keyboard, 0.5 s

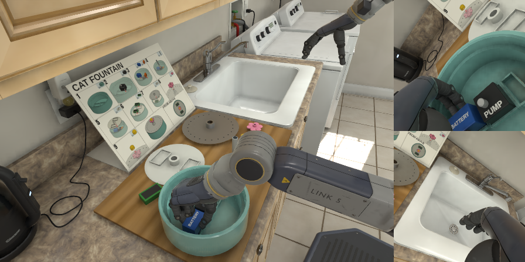R 397 296 796, 0 100 0, -77 0 64, 96, tips 15 -12 123, 21 106 124, 4 106 125, -13 107 122, -28 104 102. L -37 471 330, -9 98 -17, 87 0 -49, 27, tips 15 -25 124, 24 -67 125, 6 -67 125, -10 -42 56, -22 -41 51. Base. Camera 1441, -4 58 82, 100 6 0

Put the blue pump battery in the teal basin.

L> f6 x2 thumb -2 21 6 index 1 -11 3 middle 0 -11 3
